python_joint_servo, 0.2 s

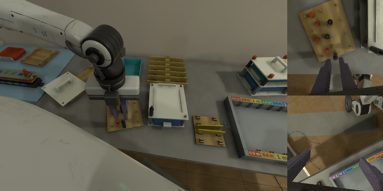R joints 139 88 -116 116 -78 109 -132, 329 -425 219, 0 0 -100, 30 95 0, 128. L joints 113 58 -115 139 -86 78 106, 300 213 95, 0 0 -100, 47 -88 0, 21. Torso joints 332. Base. Head 29 52. Camera 136 36 494, 54 30 -78, 48 -88 0
right.servo_j([2.426, 1.529, -2.030, 2.032, -1.360, 1.911, -2.305])
right.gripper.move(0.128)
left.servo_j([1.966, 1.013, -2.009, 2.419, -1.502, 1.354, 1.844])
left.gripper.move(0.021)
torso.move(0.332)
base.move(0.000, 0.000, 0.000)
head.move(0.499, 0.901)

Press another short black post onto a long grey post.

left.servo_j([1.930, 1.003, -2.028, 2.414, -1.549, 1.332, 1.857])
